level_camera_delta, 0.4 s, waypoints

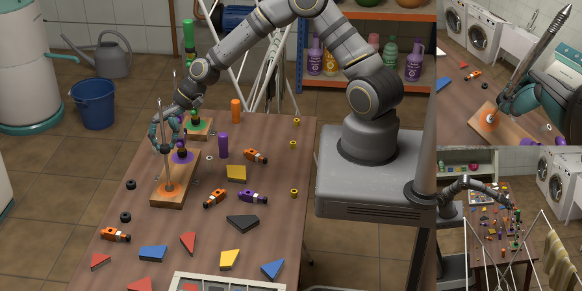R -177 896 1264, -2 93 -36, -100 0 6, 20, tips 11 23 104, 20 56 106, 5 56 106. Base. Camera 1069, -3 58 81, 100 4 0

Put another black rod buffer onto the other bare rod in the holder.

R500599501500500500485t501510498i499494498m500496499 B500500500
